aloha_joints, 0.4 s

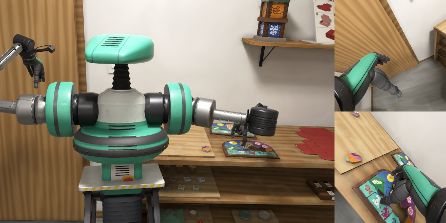R joints 99 121 -101 98 119 -50 -50, 319 -592 71, 3 4 -100, 97 23 4, 56, tips 15 -2 125, 15 95 125, 6 44 74, -10 39 65, -22 39 59. L joints 93 88 -50 115 88 -88 27, 447 373 329, 1 0 -100, -100 0 -1, 96, tips 15 12 123, 21 -106 124, 4 -106 125, -13 -107 122, -28 -104 102. Torso joints 216. Base. Camera -942 15 681, 93 -17 -33, -16 -99 5
[1.628, 1.533, -0.867, 2.015, 1.528, -1.535, 0.475, 1.00, 0.015, 0.012, 0.123, 0.021, -0.106, 0.124, 0.004, -0.106, 0.125, -0.013, -0.107, 0.122, -0.028, -0.104, 0.102, 1.725, 2.109, -1.767, 1.709, 2.081, -0.879, -0.867, 0.58, 0.015, -0.002, 0.125, 0.015, 0.095, 0.125, 0.006, 0.044, 0.074, -0.010, 0.039, 0.065, -0.022, 0.039, 0.059, 0.216, 0.000, 0.000, 0.000]

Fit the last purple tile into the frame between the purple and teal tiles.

[1.639, 1.525, -0.858, 2.008, 1.531, -1.550, 0.474, 1.00, 0.015, 0.012, 0.123, 0.021, -0.106, 0.124, 0.004, -0.106, 0.125, -0.013, -0.107, 0.122, -0.028, -0.104, 0.102, 1.655, 1.996, -1.711, 1.931, 1.953, -0.776, -0.653, 0.59, 0.015, -0.002, 0.124, 0.016, 0.095, 0.125, 0.006, 0.043, 0.074, -0.010, 0.040, 0.065, -0.021, 0.039, 0.059, 0.212, 0.000, 0.000, 0.000]
